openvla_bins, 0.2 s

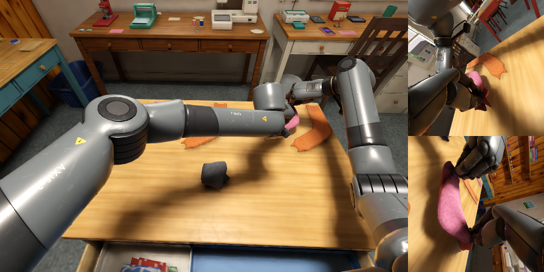R 350 -130 755, -2 20 98, -98 -19 2, 0, tips 16 39 124, 24 52 125, 6 44 122, -14 42 57. L 247 -31 669, -6 48 88, -85 43 -29, 0, tips 17 -44 123, 25 -59 124, 6 -47 124, -14 -43 56. Base. Head -7 49. Camera 678, 0 -66 -75

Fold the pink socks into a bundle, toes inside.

118 125 125 131 128 128 0 128 128 128 128 128 128 128 128 128 128 128 128 118 125 124 128 128 128 0 128 128 128 128 128 128 128 128 128 128 128 128 128 128 128 128 128
